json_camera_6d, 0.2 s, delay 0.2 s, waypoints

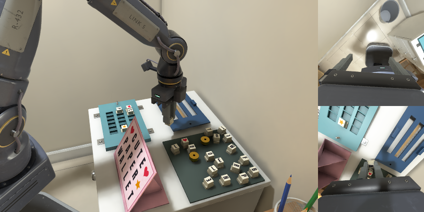R 31 34 693, 1 82 58, 60 -47 65, 17. L -530 -238 803, 0 82 58, 89 26 -37, 110. Base. Camera 1226, -1 -82 -58
{"right": {"position": [0.031, 0.034, 0.693], "rotation": [-0.801, -0.340, 0.494, 0.599, -0.468, 0.650], "gripper": 0.017}, "left": {"position": [-0.530, -0.238, 0.803], "rotation": [0.456, -0.515, 0.726, 0.890, 0.262, -0.373], "gripper": 0.110}, "base": [0.000, 0.000, 0.000]}

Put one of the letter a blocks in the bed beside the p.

{"right": {"position": [-0.069, 0.002, 0.739], "rotation": [-0.526, -0.486, 0.698, 0.850, -0.308, 0.427], "gripper": 0.013}, "left": {"position": [-0.530, -0.238, 0.803], "rotation": [0.456, -0.516, 0.725, 0.890, 0.261, -0.374], "gripper": 0.110}, "base": [0.000, 0.000, 0.001]}
